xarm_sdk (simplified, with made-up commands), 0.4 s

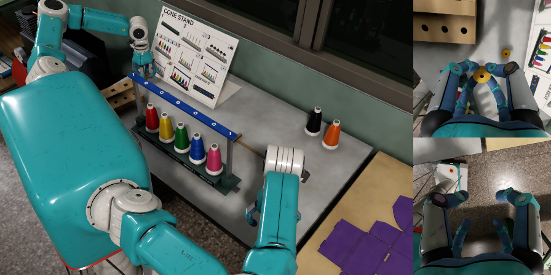R 313 -389 323, -1 0 -100, -62 -79 1, 59, tips 0 -36 123, 36 0 122, 0 36 123, -36 0 123. L 418 493 141, 1 0 -100, 62 78 1, 19, tips 0 14 122, 15 0 122, 0 -18 122, -17 0 122. Base. Camera -66 -719 1116, 37 58 -72, 84 -54 -1
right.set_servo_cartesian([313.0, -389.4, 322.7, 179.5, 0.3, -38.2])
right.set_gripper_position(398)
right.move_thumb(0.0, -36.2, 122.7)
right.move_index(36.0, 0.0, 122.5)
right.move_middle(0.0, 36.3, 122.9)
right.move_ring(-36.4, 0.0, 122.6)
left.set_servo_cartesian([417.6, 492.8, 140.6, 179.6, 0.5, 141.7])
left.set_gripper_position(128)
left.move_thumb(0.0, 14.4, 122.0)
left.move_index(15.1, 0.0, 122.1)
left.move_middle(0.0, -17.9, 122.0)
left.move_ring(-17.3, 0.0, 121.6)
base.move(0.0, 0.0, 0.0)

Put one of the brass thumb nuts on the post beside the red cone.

right.set_servo_cartesian([312.6, -389.9, 322.6, 179.6, 0.3, -38.2])
right.set_gripper_position(397)
right.move_thumb(0.0, -36.9, 122.6)
right.move_index(36.1, 0.0, 122.4)
right.move_middle(0.0, 36.0, 122.9)
right.move_ring(-36.1, 0.0, 122.5)
left.set_servo_cartesian([394.9, 464.8, 232.4, 179.5, 0.4, 145.2])
left.set_gripper_position(28)
left.move_thumb(0.0, -13.4, 102.1)
left.move_index(-21.8, 0.0, 90.2)
left.move_middle(0.0, 19.8, 90.4)
left.move_ring(20.2, 0.0, 91.0)
